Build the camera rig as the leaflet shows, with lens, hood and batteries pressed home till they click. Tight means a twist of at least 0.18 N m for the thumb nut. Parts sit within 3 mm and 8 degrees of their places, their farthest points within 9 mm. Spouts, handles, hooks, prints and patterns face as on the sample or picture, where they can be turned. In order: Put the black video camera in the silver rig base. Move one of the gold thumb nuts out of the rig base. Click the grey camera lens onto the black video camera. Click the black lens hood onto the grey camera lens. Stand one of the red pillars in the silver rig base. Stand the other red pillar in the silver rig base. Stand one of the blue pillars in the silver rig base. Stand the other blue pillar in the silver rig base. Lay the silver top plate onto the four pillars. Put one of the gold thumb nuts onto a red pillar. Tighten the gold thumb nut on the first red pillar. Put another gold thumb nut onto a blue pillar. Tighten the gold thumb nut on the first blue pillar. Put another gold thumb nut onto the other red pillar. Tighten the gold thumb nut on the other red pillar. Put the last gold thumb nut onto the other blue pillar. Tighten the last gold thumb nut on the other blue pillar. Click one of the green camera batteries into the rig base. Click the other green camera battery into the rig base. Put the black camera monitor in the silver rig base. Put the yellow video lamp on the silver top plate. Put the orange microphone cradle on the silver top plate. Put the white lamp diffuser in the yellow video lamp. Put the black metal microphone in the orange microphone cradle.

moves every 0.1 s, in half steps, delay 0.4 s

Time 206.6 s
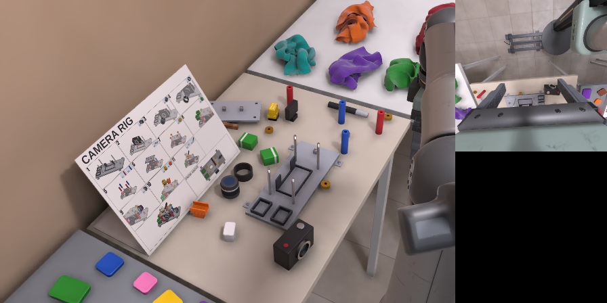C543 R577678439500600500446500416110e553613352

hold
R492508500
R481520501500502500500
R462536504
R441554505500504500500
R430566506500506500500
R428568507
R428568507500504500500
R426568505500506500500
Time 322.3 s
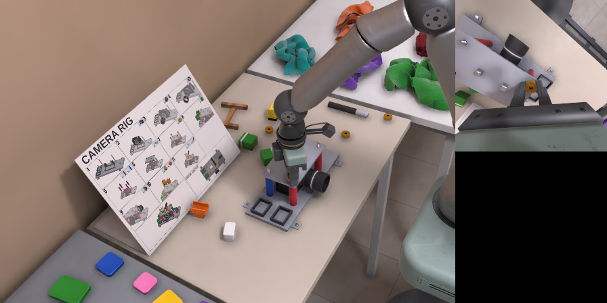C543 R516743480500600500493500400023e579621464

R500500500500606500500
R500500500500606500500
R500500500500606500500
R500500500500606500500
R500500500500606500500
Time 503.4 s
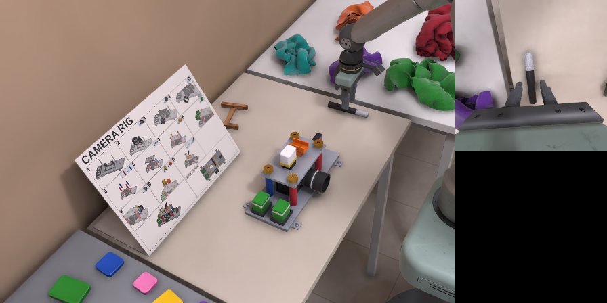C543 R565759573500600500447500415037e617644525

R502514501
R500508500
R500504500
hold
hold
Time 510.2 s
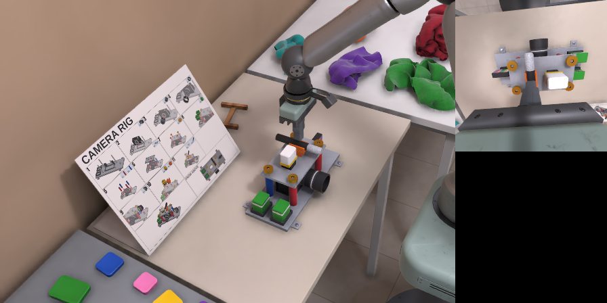C543 R522732506500600500446500416000e596623493

R502536501
R502538501
hold
R498502501500500500510
R498502501500500500505
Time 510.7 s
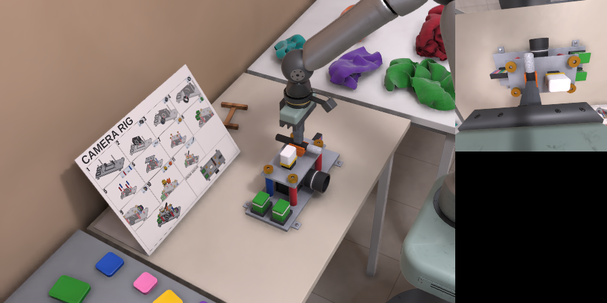C543 R522733506499600501447500416000e595624494

hold
hold
hold
R500500500
R502486501
R505464497
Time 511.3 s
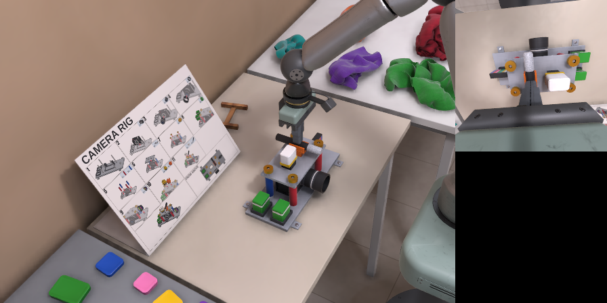C543 R521733506499600501447500415000e595624493

R515434492
R523416485
R526416482
R524426482500500500540
R518448486500500500540
R512468493499500498540
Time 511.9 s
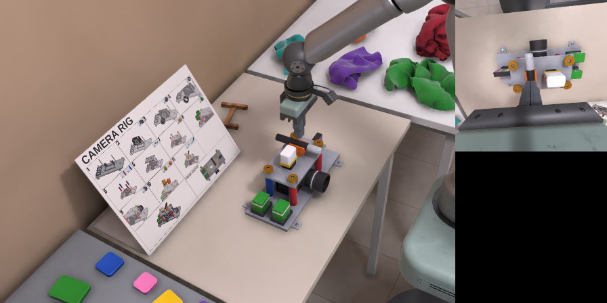C543 R523723505499600501446500416000e602619483

R504486499499500498540
R502496501500500500540
R500500500500500500535
hold
hold
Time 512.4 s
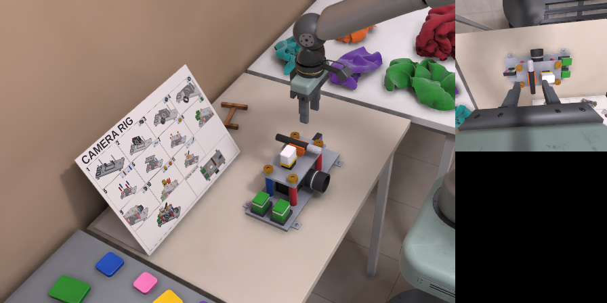C543 R528708501500600501447500416060e607615470

hold
hold
hold
hold
hold
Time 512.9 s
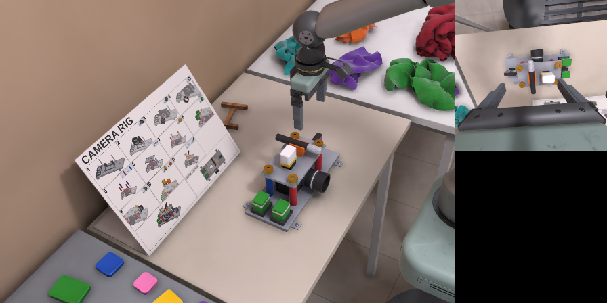C543 R529708501500600501446500416110e607615470

hold
hold
hold
hold
hold
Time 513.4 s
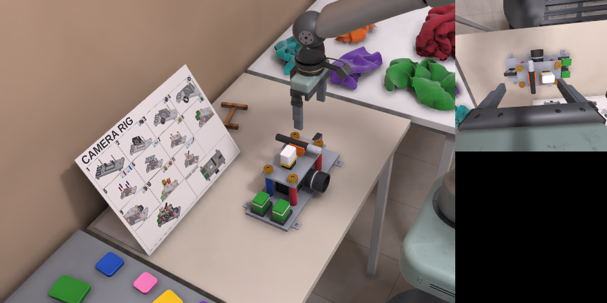C543 R529708501500600501446500416110e607615470

hold
hold
hold
hold
hold
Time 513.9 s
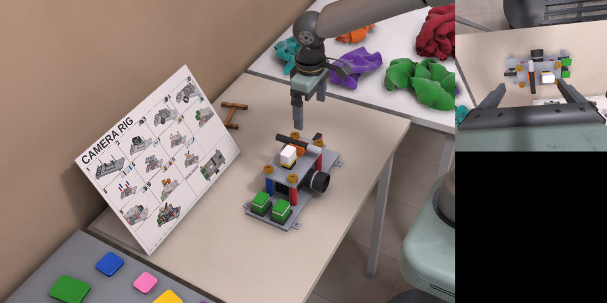C543 R529708501500600501446500416110e607615470

done
